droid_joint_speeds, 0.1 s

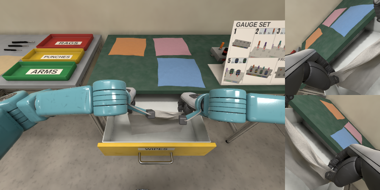R joints 79 51 -83 139 38 -89 82, 426 -159 901, 0 0 -100, 100 7 0, 1, tips 17 42 123, 22 58 125, 5 58 125. L joints 74 23 -74 129 35 -108 84, 429 45 923, 0 0 -100, -100 5 0, 0, tips 15 -44 123, 17 -57 126, 4 -49 123. Torso joints 258. Base. Head 0 49. Camera 166 0 1310, 66 0 -75, 0 -100 0

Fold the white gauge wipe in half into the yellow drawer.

[-0.13, 0.00, -0.10, -0.08, -0.25, 0.12, -0.01, 1.00, 0.000, 0.000, 0.000, 0.000, 0.000, 0.000, 0.000, 0.000, 0.000, -0.04, 0.01, -0.07, -0.04, -0.13, 0.05, 0.02, 1.00, 0.000, 0.000, 0.000, 0.000, 0.000, 0.000, 0.000, 0.000, 0.000, 0.000, 0.000, 0.000, 0.00, 0.00, 0.00]
